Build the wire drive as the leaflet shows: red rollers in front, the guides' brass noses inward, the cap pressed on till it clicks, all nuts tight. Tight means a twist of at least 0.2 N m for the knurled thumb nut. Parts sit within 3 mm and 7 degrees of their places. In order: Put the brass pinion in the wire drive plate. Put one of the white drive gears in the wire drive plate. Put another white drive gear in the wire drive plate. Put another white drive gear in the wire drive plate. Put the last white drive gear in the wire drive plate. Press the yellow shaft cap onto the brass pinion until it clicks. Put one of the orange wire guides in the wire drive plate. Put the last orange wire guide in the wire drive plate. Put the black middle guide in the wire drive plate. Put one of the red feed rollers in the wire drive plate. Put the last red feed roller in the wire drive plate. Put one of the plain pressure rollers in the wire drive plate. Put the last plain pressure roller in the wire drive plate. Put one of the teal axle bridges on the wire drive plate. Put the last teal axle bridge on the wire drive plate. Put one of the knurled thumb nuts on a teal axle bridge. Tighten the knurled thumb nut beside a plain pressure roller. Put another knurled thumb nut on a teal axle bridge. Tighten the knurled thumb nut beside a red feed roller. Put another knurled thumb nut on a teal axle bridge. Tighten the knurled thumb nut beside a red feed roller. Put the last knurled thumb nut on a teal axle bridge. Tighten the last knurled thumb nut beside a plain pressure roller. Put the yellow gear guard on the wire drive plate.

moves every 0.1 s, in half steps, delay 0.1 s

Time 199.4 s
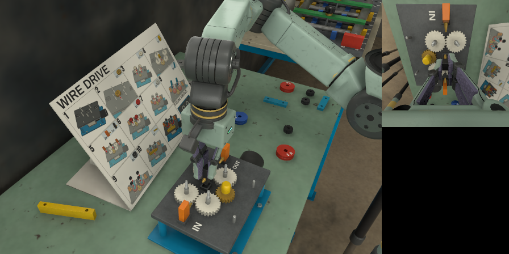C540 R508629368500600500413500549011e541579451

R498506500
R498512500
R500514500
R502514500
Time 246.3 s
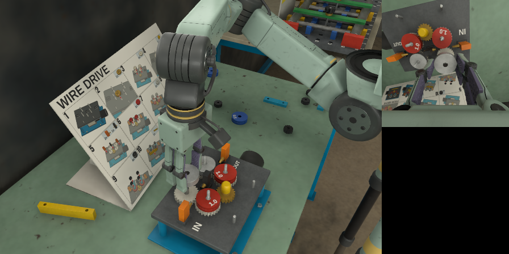C540 R499625362500600500436500423047e528577446

hold
hold
R498506502
R496514503
R496524503
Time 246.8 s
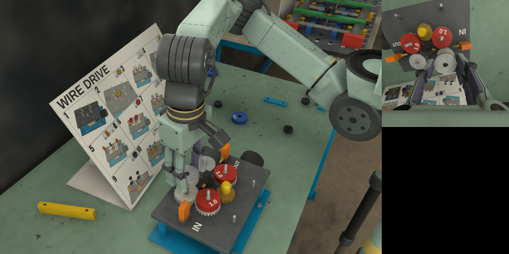C540 R498627362500600500436500423047e528578447

R498528500
R500526500
R502522500
R500520500
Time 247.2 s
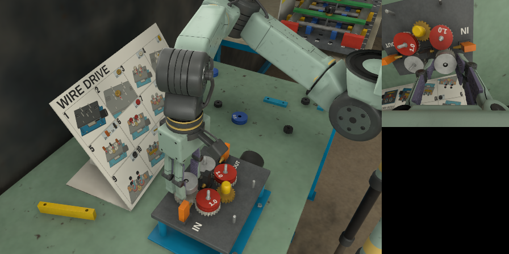C540 R498633362500600500436500423047e527581447

R500518500
R500518500
R500518500
R500510500
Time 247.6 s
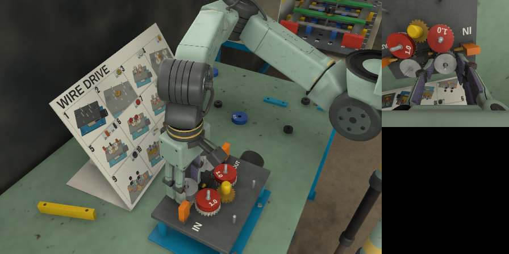C540 R498637362500600500436500423047e526583448

hold
hold
R500502500500500500510
R500502500500500500507
hold
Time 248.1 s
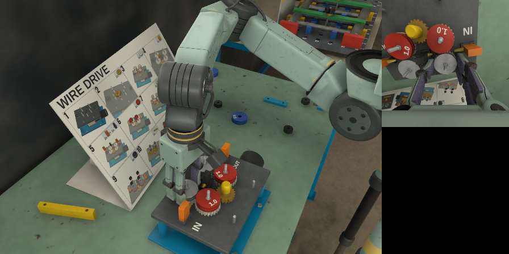C540 R498637362500600500436500423049e526583448

hold
hold
hold
R500474500
R500448500
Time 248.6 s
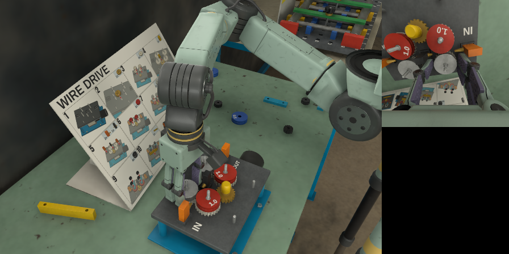C540 R498637362500600500436500423054e527582448

R500430502500510500500
R502430512500524500486
R514452548500542500500
R525478585500558500500
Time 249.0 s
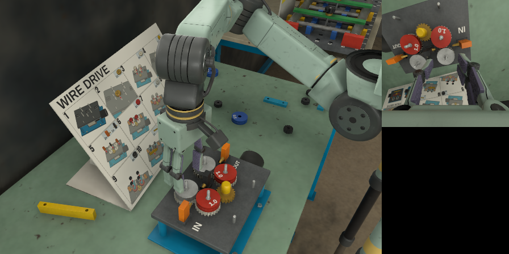C540 R498624363500600500430500429054e529576447

R532494610500568500500e588500582
R536498619500572500500e589526586
R538502625500574498500
R537502623500572498500
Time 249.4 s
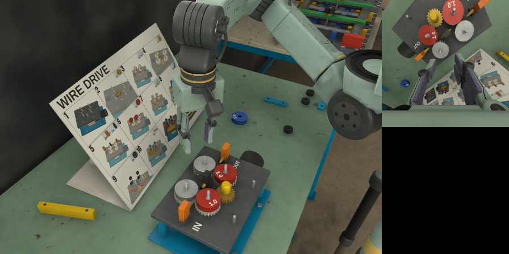C540 R506621388499600499403499475040e552578468

R543506622502574498500
R549512619502576498500
R556520617502578498500
R563524612502578500500
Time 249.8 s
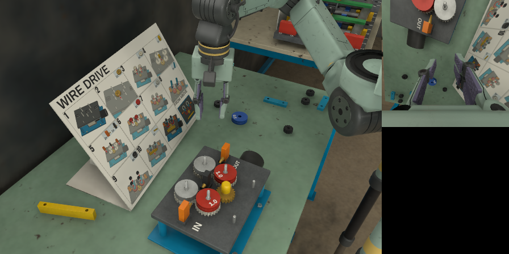C540 R515623413500600499405500530040e581580478

R568532605502578500500
R573538599500578498500
R580544592500576498500e648512484
R583548587502574500500e646504466
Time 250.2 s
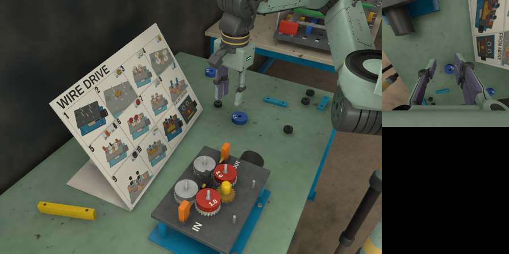C540 R530630435500600499437500577040e612584479

R586550581502574500500
R588554580500574498500
R585552577500572498500
R583552577502572500500
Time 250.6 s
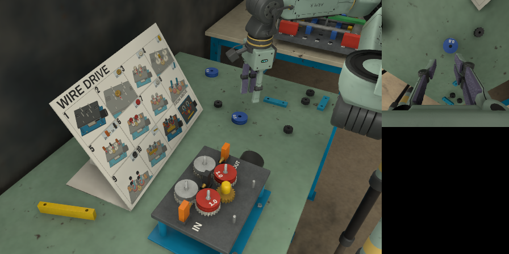C540 R549641453500600499487501599040e640588469

R581550575502568500500
R578546572502564498500
R563538557502552498500
R545526540502538500500
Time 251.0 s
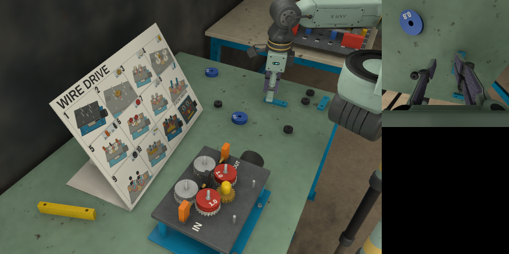C540 R565651468500600499535501594040e656593457

R523514522502520500500
hold
hold
hold
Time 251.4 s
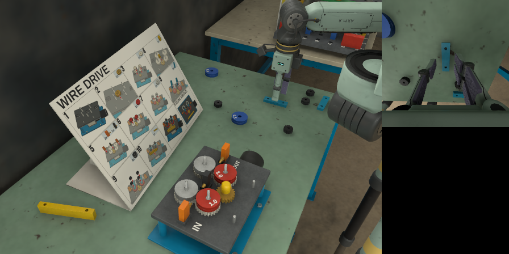C540 R570654472500600500547500588040e659593455

hold
hold
R498516502
R498532502
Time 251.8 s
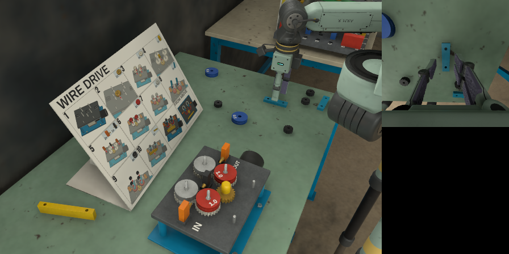C540 R570655472500600500547500588040e658594455

R498536502
R500528500
hold
R500504500
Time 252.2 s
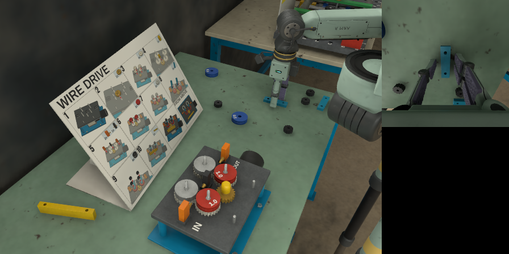C540 R569661472500600500547500588040e658596456

hold
R500500500500500500460
hold
hold
hold
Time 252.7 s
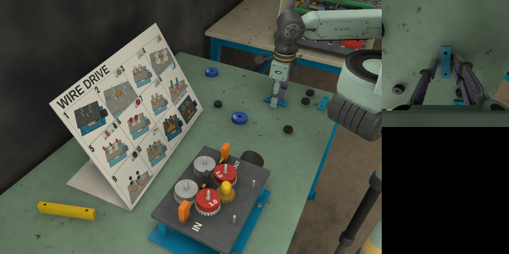C540 R569661472500600500547500588028e658596456

hold
hold
hold
hold
